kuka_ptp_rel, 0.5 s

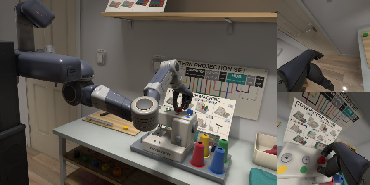R joints 93 86 -65 90 71 -81 24, 424 -559 251, 0 0 -100, 86 -52 0, 40, tips 13 19 124, 24 74 125, 6 74 125, -10 41 62, -22 40 55. L joints 57 95 -71 109 -116 99 -104, 488 270 251, 0 0 -100, -86 -50 0, 96, tips 15 12 123, 21 -106 124, 4 -106 125, -13 -107 122, -28 -104 102. Torso joints 540. Base. Camera -583 -722 579, 90 35 -25, 37 -93 6

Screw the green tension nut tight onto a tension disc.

R: PTP_REL {A1 -4.72, A2 2.30, A3 0.73, A4 0.89, A5 -0.68, A6 -2.59, A7 5.64}
R: GRIP(40.3)
R: SET_ring({ring_x 0.0, ring_y -0.1, ring_z 2.1})
R: SET_little({little_x 0.0, little_y 0.4, little_z 2.2})
L: PTP_REL {A1 -0.04, A2 -0.01, A3 -0.03, A4 -0.08, A5 -0.02, A6 -0.03, A7 -0.03}
